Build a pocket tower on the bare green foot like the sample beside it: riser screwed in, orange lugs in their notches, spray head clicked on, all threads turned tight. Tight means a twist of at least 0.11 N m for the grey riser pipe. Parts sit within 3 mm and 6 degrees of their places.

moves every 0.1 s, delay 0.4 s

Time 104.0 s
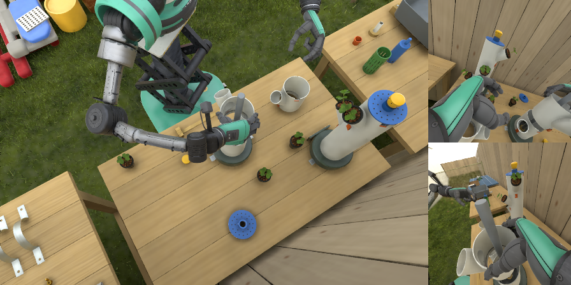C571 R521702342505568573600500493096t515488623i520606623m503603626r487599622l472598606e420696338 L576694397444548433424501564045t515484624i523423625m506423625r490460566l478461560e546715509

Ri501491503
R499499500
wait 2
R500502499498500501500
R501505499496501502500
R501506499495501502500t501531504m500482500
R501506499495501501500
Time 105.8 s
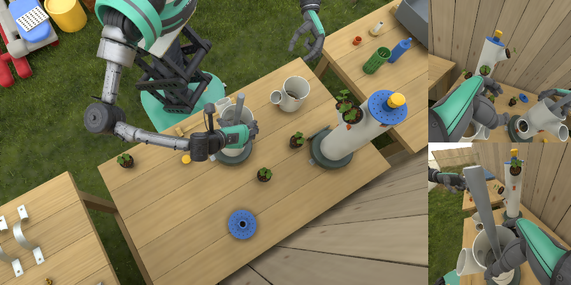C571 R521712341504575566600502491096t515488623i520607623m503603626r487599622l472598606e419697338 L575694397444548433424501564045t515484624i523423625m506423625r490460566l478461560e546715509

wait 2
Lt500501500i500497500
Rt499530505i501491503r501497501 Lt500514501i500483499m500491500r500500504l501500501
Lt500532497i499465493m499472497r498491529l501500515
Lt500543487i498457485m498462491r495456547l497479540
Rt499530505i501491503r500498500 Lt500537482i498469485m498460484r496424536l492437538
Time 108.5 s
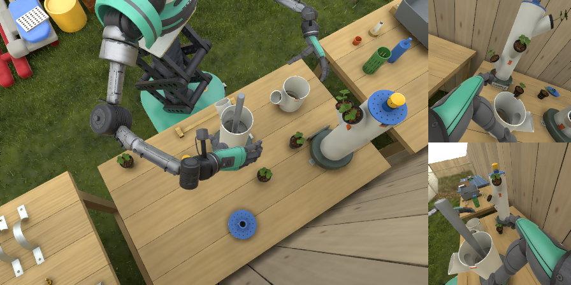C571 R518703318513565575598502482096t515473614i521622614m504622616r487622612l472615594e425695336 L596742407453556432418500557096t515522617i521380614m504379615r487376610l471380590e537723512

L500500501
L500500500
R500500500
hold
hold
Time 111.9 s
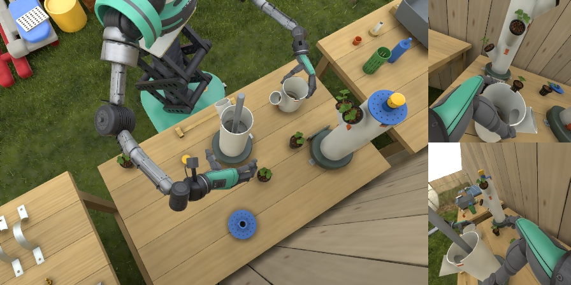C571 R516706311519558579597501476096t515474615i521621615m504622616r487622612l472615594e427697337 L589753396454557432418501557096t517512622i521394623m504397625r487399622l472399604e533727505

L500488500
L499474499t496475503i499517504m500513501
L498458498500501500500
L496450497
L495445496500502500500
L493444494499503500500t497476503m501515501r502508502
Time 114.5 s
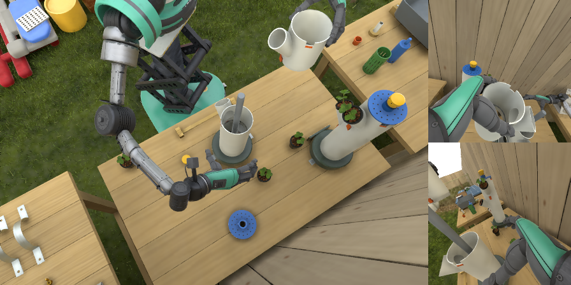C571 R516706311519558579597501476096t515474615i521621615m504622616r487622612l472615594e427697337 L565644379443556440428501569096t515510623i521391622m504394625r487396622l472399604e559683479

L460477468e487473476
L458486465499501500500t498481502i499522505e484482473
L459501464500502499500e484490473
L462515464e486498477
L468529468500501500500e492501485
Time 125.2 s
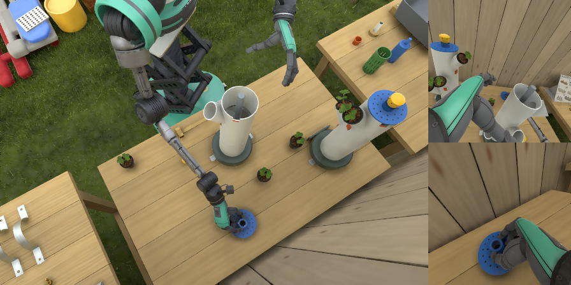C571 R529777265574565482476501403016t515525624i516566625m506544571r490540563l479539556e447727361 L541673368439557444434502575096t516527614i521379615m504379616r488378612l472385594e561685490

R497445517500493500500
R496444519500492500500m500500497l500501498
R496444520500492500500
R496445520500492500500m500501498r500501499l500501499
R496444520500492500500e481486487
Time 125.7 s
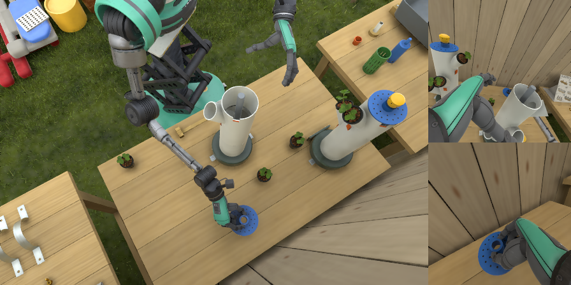C571 R528757267574565484479500402016t515524624i516566625m507544567r490540559l479540553e437726359 L541673368439557444434502575096t516527614i521379615m504379616r488378612l472385594e561685490

R496444520500492500500e483484486
R496444520500492500500t504525492r499501499e487483486
R496445521501491499500e491483486
R496444521501491499500e493483486
R496445522500491500500e496482486
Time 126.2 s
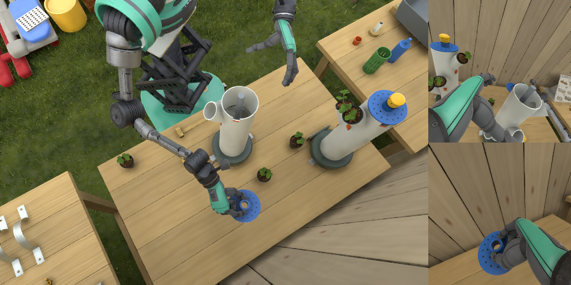C571 R526726279576565494493500400016t515524624i517566625m507545563r490542556l478541551e424720353 L541673368439557444434502575096t516527614i521379615m504379616r488378612l472385594e561685490

R497445523500490500500e499481485
R498446525500489500500e501480485
R498447526500489500500e503479485
R498447527500489499500e504478485
R499450530500487499500
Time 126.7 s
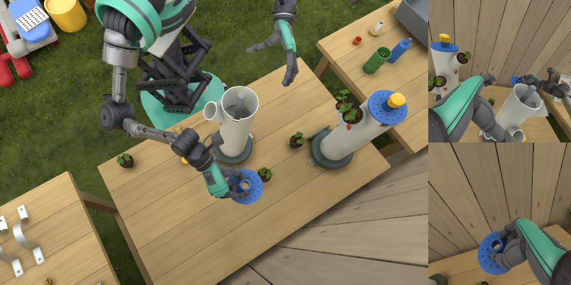C571 R524702289576565505506500400016t515525624i517566625m507545563r490542556l478542551e421713348 L541673368439557444434502575096t516527614i521379615m504379616r488378612l472385594e561685490

R499453533500486500500
R499455536500484500500t505524492r500501500
R498460541501483500500
R498466545501481500500
R497475548500480500500
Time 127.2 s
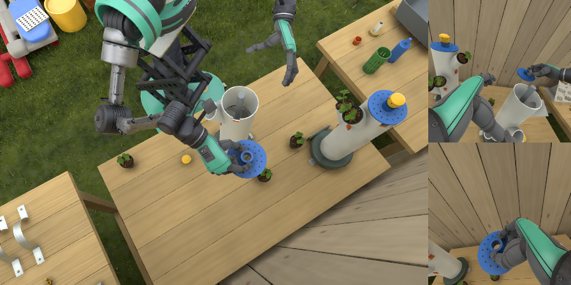C571 R523673305573565521527500404016t515525624i517566625m507545563r490542556l478542551e423700339 L541673368439557444434502575096t516527614i521379615m504379616r488378612l472385594e561685490

R497485549500480500500
R497496547500481500500
R497504542501482500500t501524493
R498512528501488500500
R499517513
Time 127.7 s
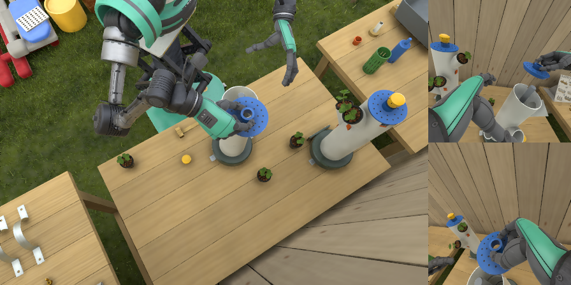C571 R522656328563565542556500417016t518525624i517566625m507545563r490543556l478542551e427693335 L541673368439557444434502575096t516527614i521379615m504379616r488378612l472385594e561685490

R500513503500498499500
R500506500
hold
hold
hold
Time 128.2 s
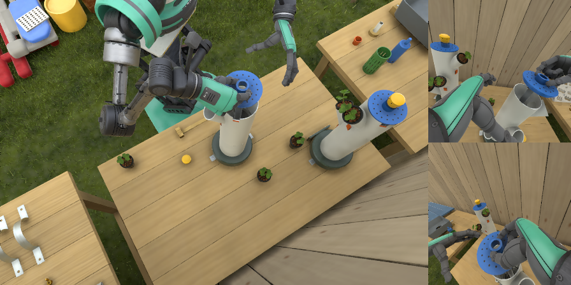C571 R521660343553565555571501430016t517524624i517566625m507545563r490543556l478542551e428699338 L541673368439557444434502575096t516527614i521379615m504379616r488378612l472385594e561685490

R500505498499500501500
R501510497
R501511497499500501500
R500509499
R500510500
R500512500
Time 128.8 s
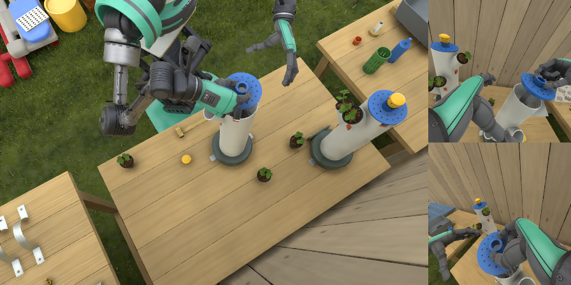C571 R521662343553565555572500431016t517524624i517566625m507545563r490543556l478542551e428700338 L541673368439557444434502575096t516527614i521379615m504379616r488378612l472385594e561685490

R500516500
R500518500
R500516500
R499511500
R499506501
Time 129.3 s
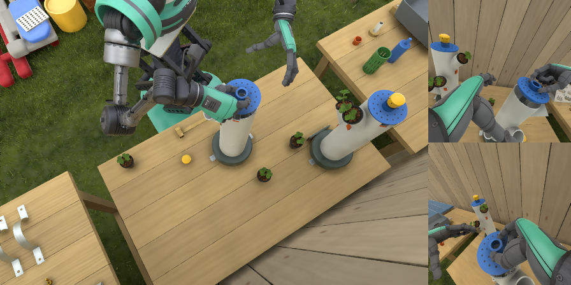C571 R521668342552566554572500431016t517524624i517566625m507545563r490543556l478542551e426705341 L541673368439557444434502575096t516527614i521379615m504379616r488378612l472385594e561685490

R500502501
R500500500
hold
hold
hold
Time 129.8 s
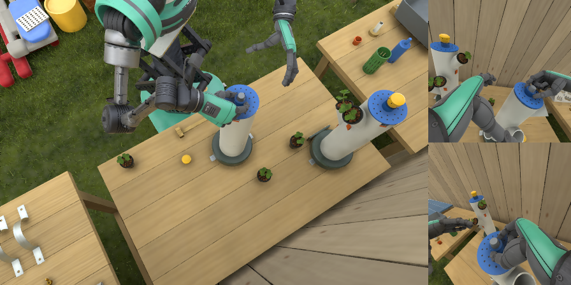C571 R521675342552566554572500431016t517524624i517566625m507545563r490543556l478542551e425709344 L541673368439557444434502575096t516527614i521379615m504379616r488378612l472385594e561685490

R500500500t501513497i500488496
R500501500t500501500i500499500
Rt500499500i500501500
R499498500t500499500i501501500
R495489496t500498500i501502500
R490478490t500498500i500502500
R486472482499499500500t499493500i499509500m500499504r500498503l500499503
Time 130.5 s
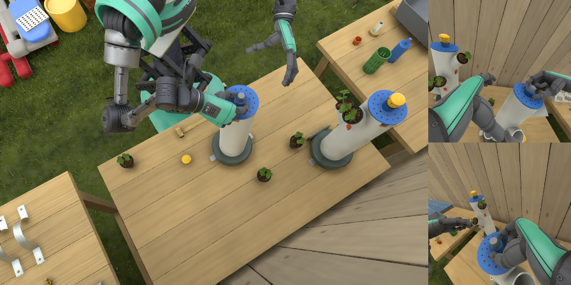C571 R521675342552566554572500431018t517523624i516567625m507545563r490543556l478542551e425709344 L541673368439557444434502575096t516527614i521379615m504379616r488378612l472385594e561685490

R484475476499497500500t499488500i499514500m500498507r500497504
R486492465500492501500t499485500i499517500m500499507r500498506l501498506
R489511456500488501500t499489500i499512500m500500506r500500504
R491529454500487501500m500501504r500500502l500500503
R490539460499488500500i499502500r500500502l500500502
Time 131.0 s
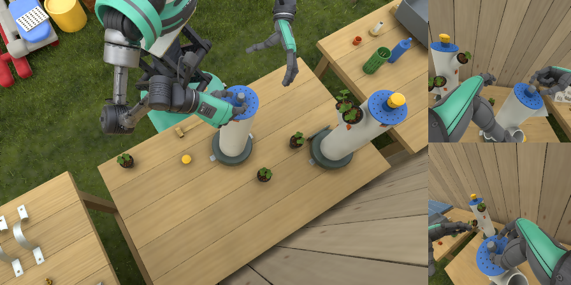C571 R518668338552566554572500431024t517519624i517572626m507544564r490542557l478541552e425705341 L541673368439557444434502575096t516527614i521379615m504379616r488378612l472385594e561685490

R488548470499490500500m500500502r500500502
R486551478499493500500r500500502
R485554485500496501500r500500502l501500501
R485555489500498500500
R484556493500498500500
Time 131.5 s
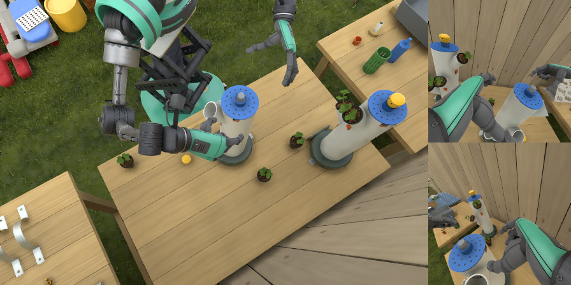C571 R510677316539567563585500447048t515504624i515589626m507544573r490540564l478539558e426705341 L541673368439557444434502575096t516527614i521379615m504379616r488378612l472385594e561685490

R482556495500498500500
R480555498500497501500
R478555499500496500500
R476554501500495500500
R475553502500495500500
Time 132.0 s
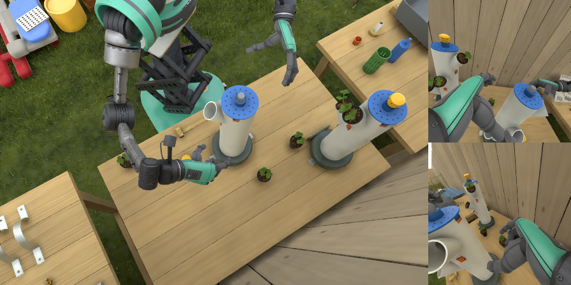C571 R503703310535567566588500452048t515504624i515590626m507543574r490540566l479539559e422714348 L541673368439557444434502575096t516527614i521379615m504379616r488378612l472385594e561685490

R474552503500495500500
R473551504501494500500
R472550506501493500500
R472550507501493500500
R472548507500493501500
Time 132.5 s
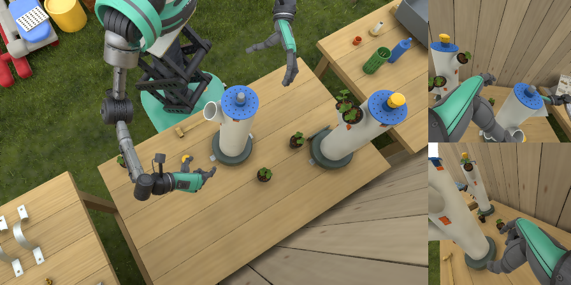C571 R490733310531566569591500459048t515504624i515590626m507543574r490540566l479539559e417723359 L541673368439557444434502575096t516527614i521379615m504379616r488378612l472385594e561685490

R473544506500493501500
R478534505500494500500
R485523503500496500500
R492511502
R497504501500499501500
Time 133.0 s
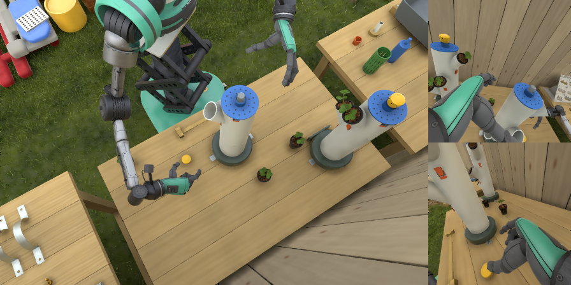C571 R477756314524564573595500469048t515504624i515590626m507543574r490540566l479539559e414724362 L541673368439557444434502575096t516527614i521379615m504379616r488378612l472385594e561685490

hold
hold
hold
R502509510500499500500t500505500i500496500
R504518520
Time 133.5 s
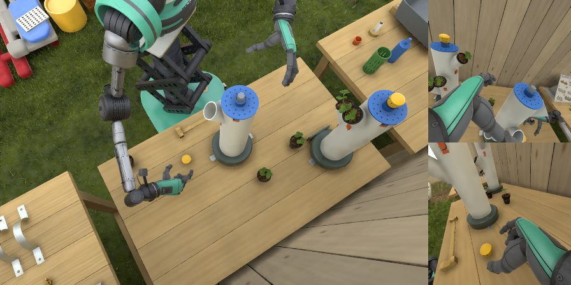C571 R469767315519564574597501475048t515504624i515589626m507543574r490540566l479539559e414724362 L541673368439557444434502575096t516527614i521379615m504379616r488378612l472385594e561685490

R506523526
R506520524t500504500i500496500
R504517521t500504500
R503514516t500504500i500496500
R502508509t500504500i500496500
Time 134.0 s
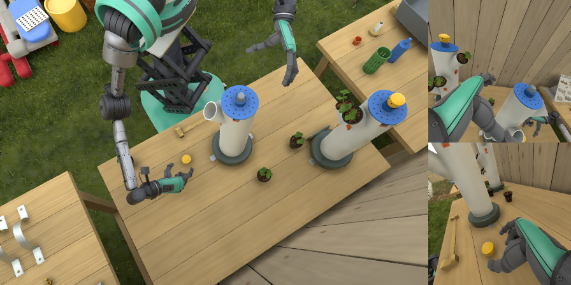C571 R470771319518564575597501476043t515507624i515586626m507543574r490540566l479539559e414726364 L541673368439557444434502575096t516527614i521379615m504379616r488378612l472385594e561685490

Ri500496500
Rt500503500i500495500
Rt500503500i500495500
Rt500504500i500494500
Rt500504500i500494500
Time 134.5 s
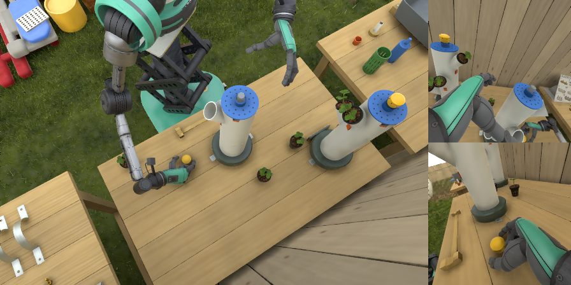C571 R472779329518564575597501476034t515513624i515581626m507543574r490540566l479539559e413730371 L541673368439557444434502575096t516527614i521379615m504379616r488378612l472385594e561685490

Rt500504500i500494500
Rt500504500i500494500
Rt500504500i500494500
Rt500508499i501490498m500500499
Rt502528492i504473490m500500497r500500498l500500498
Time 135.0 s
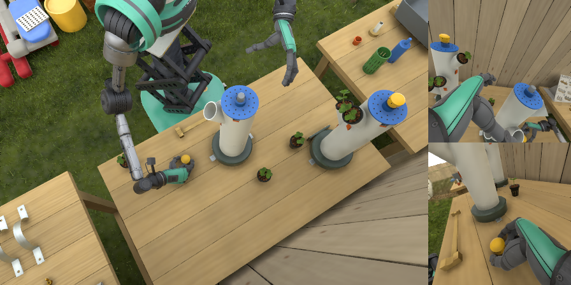C571 R472779328518564575597501476024t515519624i515572626m507543574r490540566l479539559e413730371 L541673368439557444434502575096t516527614i521379615m504379616r488378612l472385594e561685490

Rt505545481i508458478r500500497
Rt506549476i509455473m500500497r500500497l501500497
Rt506550475i510454472m500500497r500500497
R500497500t506548476i510452472m500500497r500500497l501501498
R501487500t505544478i510449471m500500497r500500497l500500498
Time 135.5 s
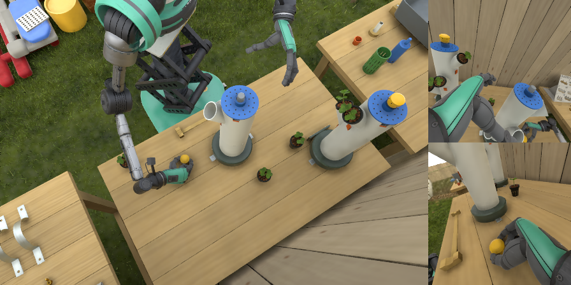C571 R472779328518564575597501476019t515521624i515567625m507543572r490540565l479539558e413730371 L541673368439557444434502575096t516527614i521379615m504379616r488378612l472385594e561685490

R502474500t505542480i511447470m500500497r500500497l500500498
R504461498499502500500
R507453495499504500500m500500497r500501497l500501498
R512449491500507500500
R517448488500509500500
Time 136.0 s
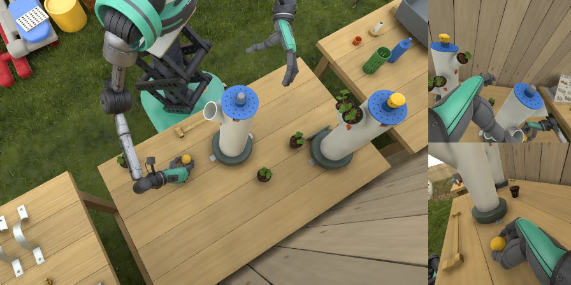C571 R473774328518564575597501476016t516527623i515572625m507544567r490540560l479540554e412729372 L541673368439557444434502575096t516527614i521379615m504379616r488378612l472385594e561685490

R519448487499510500500t504541480m500501498r500501499l500501499
R520448488499509500500
R519447489499508500500
R519447491500507500500r500501499l500501499
R519446492500505500500
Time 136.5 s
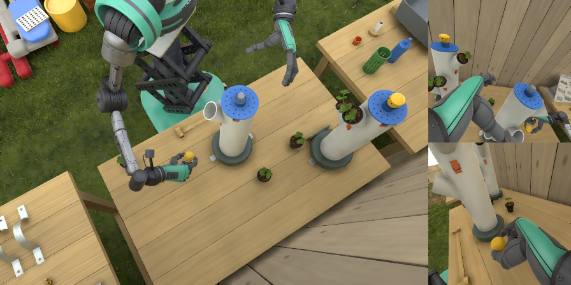C571 R480749323526566570593501464016t516528623i514573625m507544564r490541557l478541552e410728371 L541673368439557444434502575096t516527614i521379615m504379616r488378612l472385594e561685490

R519446493500504500500
R519446494
R519446496500502500500
R519446496
R519446497
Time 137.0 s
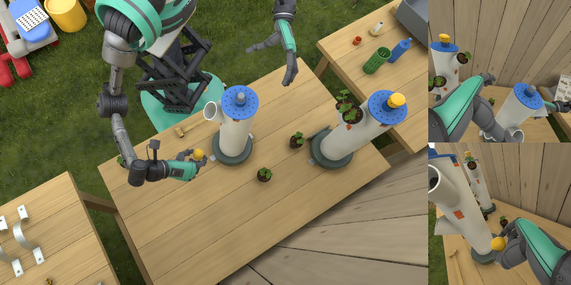C571 R489725318533567566589501454016t515528623i514573625m507545563r490542556l478542551e412725364 L541673368439557444434502575096t516527614i521379615m504379616r488378612l472385594e561685490

R519445497500500499500
R518445498
R518445499499499499500
R519446500
R520446503
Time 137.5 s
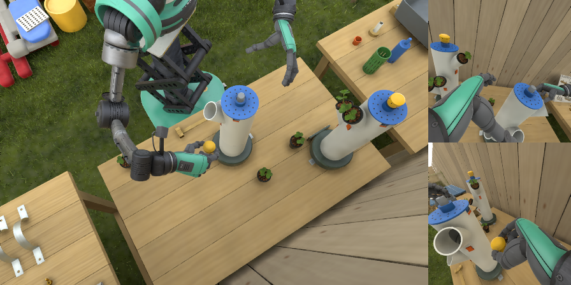C571 R499697316534567566588501453016t515528623i514573625m507545563r490542556l478542551e417714350 L541673368439557444434502575096t516527614i521379615m504379616r488378612l472385594e561685490

R520447507
R520450515501500499500
R520455523t503540480i511445469r499501500
R519468536502501499500
R516483546502502498500
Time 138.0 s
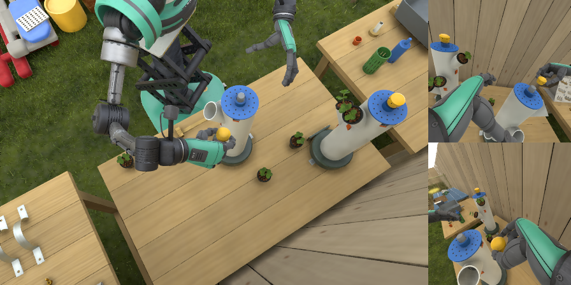C571 R509670316533568565589501454016t515528623i514573625m507545563r490542556l478542551e424696337 L541673368440557444434502575096t516527614i521379615m504379616r488378612l472385594e561685490

R513501549502502498500
R509511544502502498500
R505517528502501499500
R502518512 L500500500
R501513502
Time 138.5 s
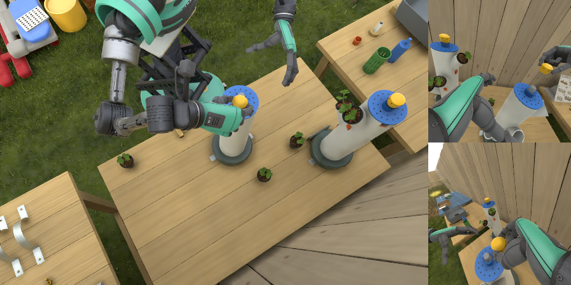C571 R519653333535566566588500453016t513528623i515573625m507545563r490543556l478542551e430686333 L541673368439557444434502575096t516527614i521379615m504379616r488378612l472385594e561685490

R500506500t507540481
hold
hold
R500500500
hold
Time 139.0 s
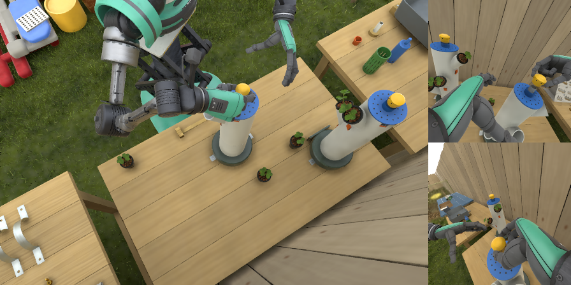C571 R521661342537564567587500451016t512528623i515573625m507545563r490543556l478542551e427694335 L541673368439557444434502575096t516527614i521379615m504379616r488378612l472385594e561685490

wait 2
R500504501502500501500t508540481i511445470
R500508502503500502500
R500511502
R500510502501500500500
R499509501500500498500
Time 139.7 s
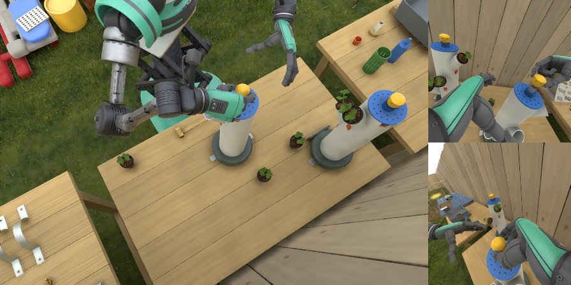C571 R521661342537564567587500452016t513528623i515573625m507545563r490543556l478542551e427694336 L541673368439557444434502575096t516527614i521379615m504379616r488378612l472385594e561685490

R499507501499500497500
R499507501497500496500
R499508501497500495500
R499509501497499495500
R499510501497499495500
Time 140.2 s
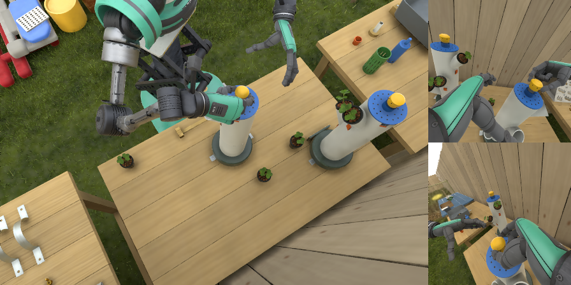C571 R521666343537562569587501451016t516528623i514573625m507545563r490543556l478542551e426698337 L541673368439557444434502575096t516527614i521379615m504379616r488378612l472385594e561685490

R500511502497500496500t500538481i512444469
R500513502497500496500
R500513502498500497500t497536482
R501514501498500497500t500539479i511445473
hold
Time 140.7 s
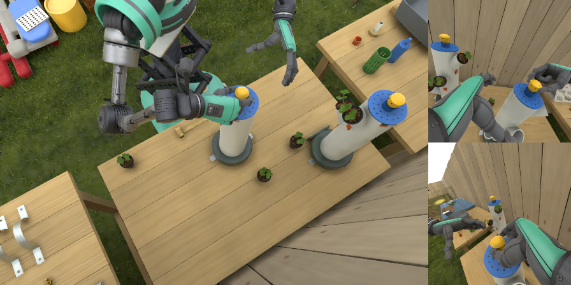C571 R520667343544562565587490452014t521530623i514575625m507545563r490543556l478542551e425704341 L541673368439557444434502575096t516527614i521379615m504379616r488378612l472385594e561685490

hold
hold
hold
R502505500500499502500
R502502501
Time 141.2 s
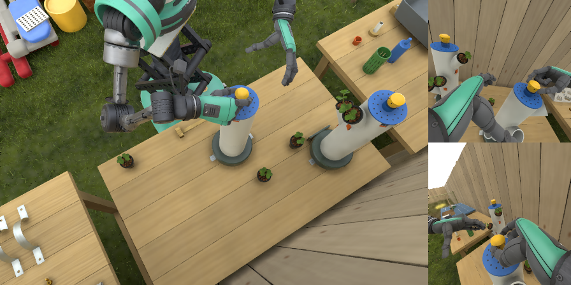C571 R519669343549561563586481452012t523534622i514578624m507545563r490543556l478542551e424710344 L540673368439557444434503575096t516527614i521379615m504379616r488378612l472385594e561685490

R502500501
R502498501500500501500
R502498501
R501498501
R501498501
hold
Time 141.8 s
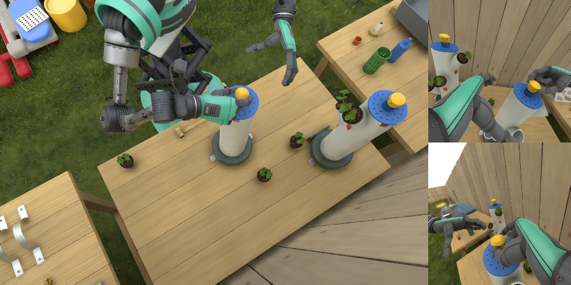C571 R520669343548561563586482453013t522534622i513578624m507545563r490543556l478542551e424709344 L541673368439557444434502575096t516527614i521379615m504379616r488378612l472385594e561685490

hold
Li500501501m500501500
Lt500497502i498504503m499517503r499508503l499498499
Lt500492506i496510507m500554494r499541504l500519510
Lt499488508i495513508m501568473r501574480l504555508
Lt502489506i496511506m502552460r503566455l507572480
Lt500493503r502533456l505551456
